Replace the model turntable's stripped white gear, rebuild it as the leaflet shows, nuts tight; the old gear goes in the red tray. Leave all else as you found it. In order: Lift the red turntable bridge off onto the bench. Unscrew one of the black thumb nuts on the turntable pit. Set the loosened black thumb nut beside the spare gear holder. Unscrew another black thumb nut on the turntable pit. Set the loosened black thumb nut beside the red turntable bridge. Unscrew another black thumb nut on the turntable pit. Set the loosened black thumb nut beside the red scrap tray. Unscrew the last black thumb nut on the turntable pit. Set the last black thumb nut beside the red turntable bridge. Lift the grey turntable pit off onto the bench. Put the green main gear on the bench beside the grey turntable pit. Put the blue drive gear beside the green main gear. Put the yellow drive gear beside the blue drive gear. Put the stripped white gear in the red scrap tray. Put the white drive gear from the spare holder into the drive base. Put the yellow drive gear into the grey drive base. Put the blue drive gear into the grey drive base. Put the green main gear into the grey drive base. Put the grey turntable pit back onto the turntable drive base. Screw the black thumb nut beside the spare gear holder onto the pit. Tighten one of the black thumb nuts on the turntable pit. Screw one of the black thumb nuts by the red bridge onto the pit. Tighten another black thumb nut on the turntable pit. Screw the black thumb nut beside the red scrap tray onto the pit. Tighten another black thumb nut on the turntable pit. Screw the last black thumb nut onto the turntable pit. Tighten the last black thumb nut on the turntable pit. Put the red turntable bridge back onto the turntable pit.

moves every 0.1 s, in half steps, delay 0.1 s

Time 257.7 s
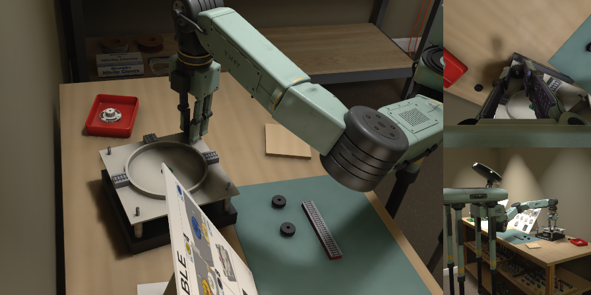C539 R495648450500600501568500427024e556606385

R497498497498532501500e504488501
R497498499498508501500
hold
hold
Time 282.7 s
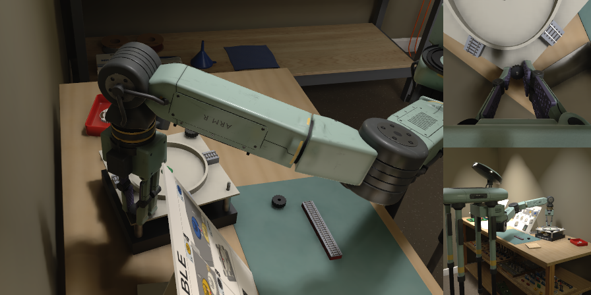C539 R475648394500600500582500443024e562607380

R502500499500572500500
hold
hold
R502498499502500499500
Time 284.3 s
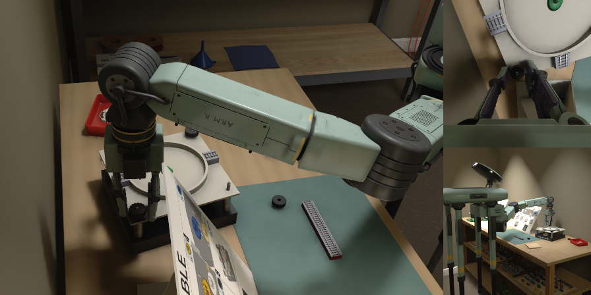C539 R475648394500600500598500520033e562605380

R499500498500390500500
R499500498500390500500
R500500500500392500500
R500498500500392500500
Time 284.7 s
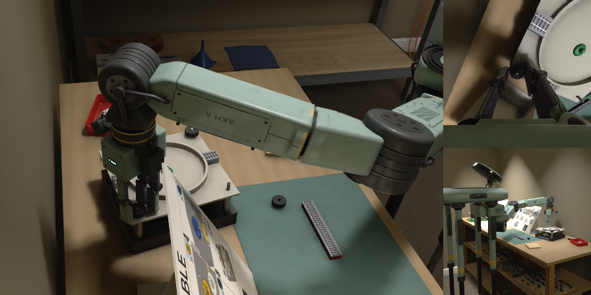C539 R475648394500600500556500583033e563602381

R500500500500392500500
R499500498500392500500
R499500498500390500500
R500500500500392500500
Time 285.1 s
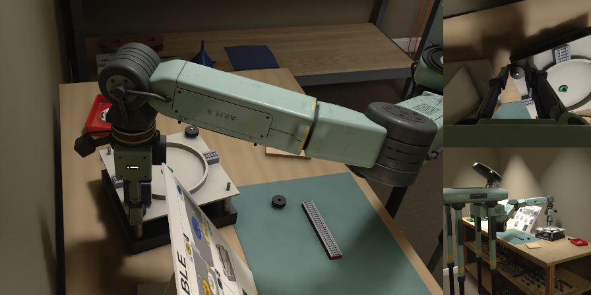C539 R475648393500600500484500599033e564600381

R500500500500392500500
R502500499500398500467
R500498500500424500500
R500500500500462500500
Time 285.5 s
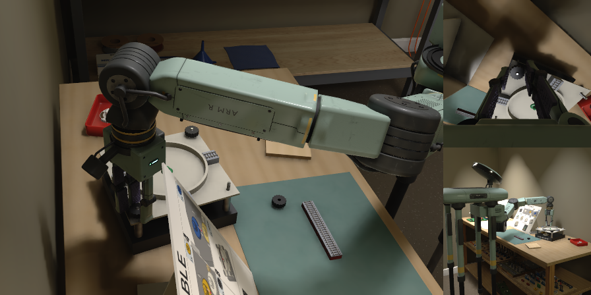C539 R475648393500600500422500563031e564597382

R498500501500526500500
R500500500500580500500
R500500500500608500500
R500500500500614500500
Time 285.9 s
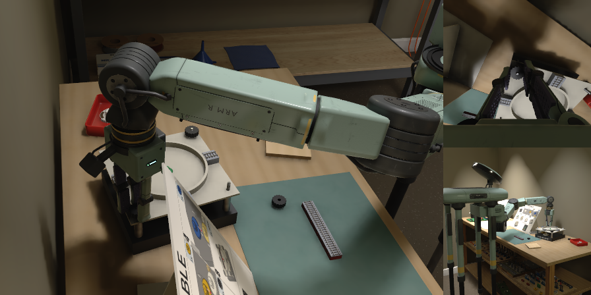C539 R475648393500600500441500581024e564597382

R501500502500614500500
R501500502500614500500
R501500502500614500500
R501500502500616500500
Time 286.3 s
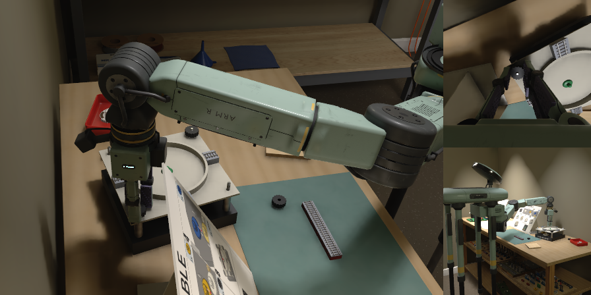C539 R475648394500600500516500599024e563600381

R501500502500616500500
R503500501500614500500
R503500501500612500500
R503500501500614500500
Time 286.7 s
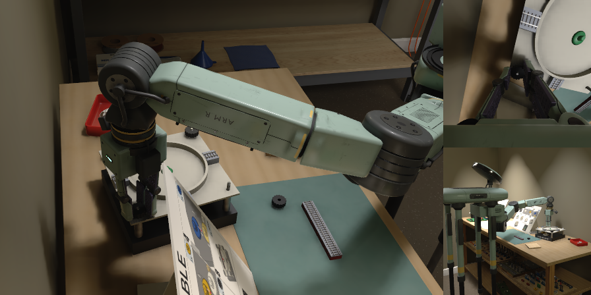C539 R475648394500600500583500556024e563603381

R503500501500616500500
R502500499500614500500
R502500499500614500500
R502500499500614500500
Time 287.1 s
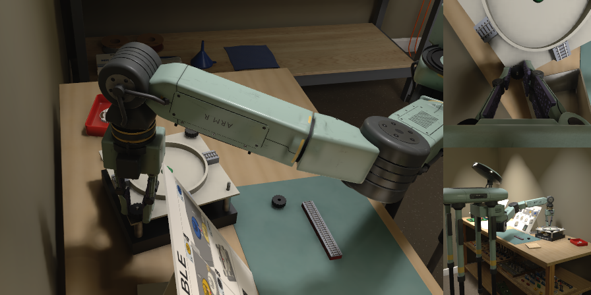C539 R475648394500600500598500479024e562606380

R502500499500612500500
R502500499500608500500
R502500499500570500500
hold
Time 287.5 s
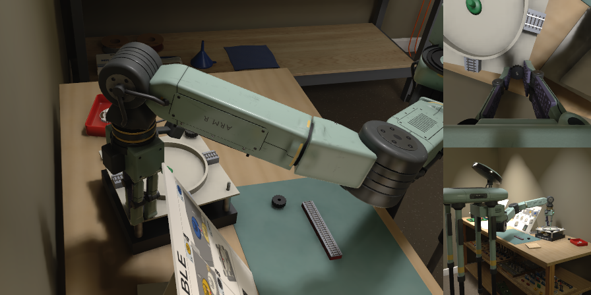C539 R475648394500600500556500417024e562608380

hold
hold
R502500499500490500510
R502500499500474500509
R500500500500440500500
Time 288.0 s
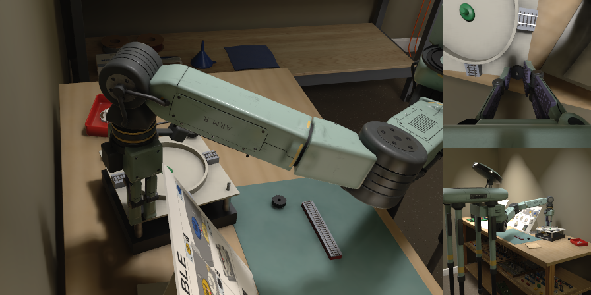C539 R475648394500600500553500416025e562608380

R498498501500410500500
R498500501500394500500
R500500500500394500500
R500500500500392500500
